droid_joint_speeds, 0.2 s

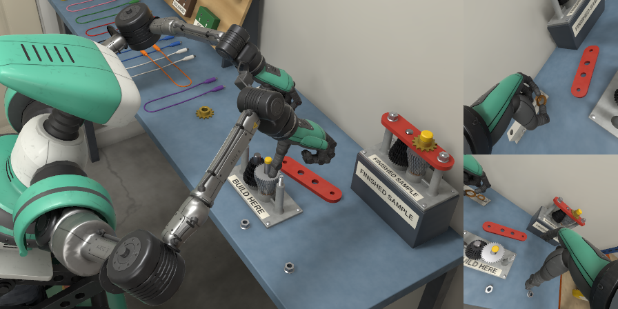R joints -12 121 74 95 100 -82 29, 606 -261 180, -1 1 -100, 99 14 0, 96, tips 15 -12 123, 23 106 124, 6 107 125, -10 40 66, -22 39 60. L joints 138 25 -86 86 79 -78 50, 666 4 92, 2 -1 -100, -97 24 -3, 12, tips 17 -27 107, 17 -65 108, 6 -45 64, -10 -42 58, -22 -41 52. Torso joints 28. Base. Camera 206 -1052 1001, 23 70 -67, 95 -31 1

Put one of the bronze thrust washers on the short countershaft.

[-0.03, -0.07, -0.02, -0.01, -0.03, 0.03, -0.08, 0.00, 0.000, 0.000, 0.000, 0.000, 0.000, 0.000, 0.000, 0.000, 0.000, 0.000, 0.000, 0.000, 0.000, 0.000, 0.000, 0.17, -0.32, 0.12, 0.04, 0.17, -0.10, 0.06, 1.00, 0.000, 0.000, 0.000, 0.000, 0.000, 0.000, 0.000, 0.000, 0.000, 0.000, 0.000, 0.000, 0.000, 0.000, 0.000, -0.003, 0.000, 0.000, 0.00]
